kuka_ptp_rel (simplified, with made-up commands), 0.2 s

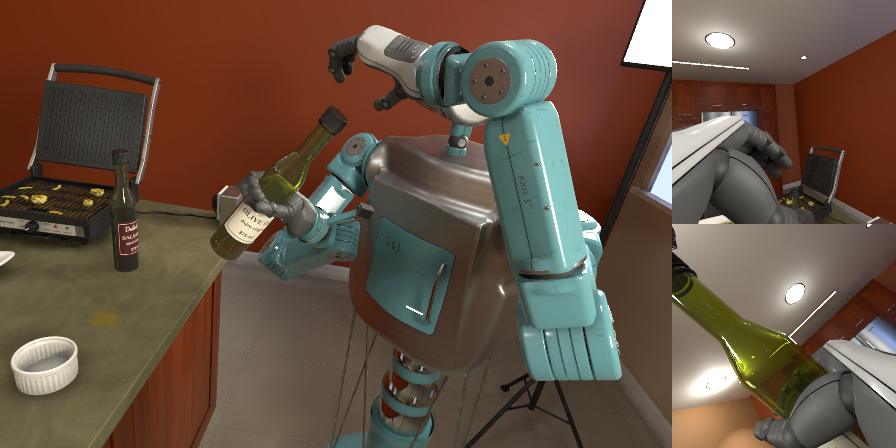R joints 45 8 -58 122 113 74 -55, 499 -22 354, 87 44 20, 28 -80 53, 0, tips 20 26 125, 20 43 108, 4 37 103. L joints 91 27 -26 99 112 -70 32, 373 37 520, -35 -75 -56, -53 65 -54, 47, tips 15 -16 124, 21 -78 126, 4 -78 125. Torso joints 328. Camera 807 479 580, -63 -67 -39, -76 64 14

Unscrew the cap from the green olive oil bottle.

R: PTP_REL {A1 0.38, A2 1.39, A3 0.12, A4 0.76, A5 0.23, A6 -0.71, A7 -1.15}
L: PTP_REL {A1 5.04, A2 -4.02, A3 0.34, A4 -9.14, A5 3.58, A6 -9.86, A7 -14.82}
L: GRIP(47.7)
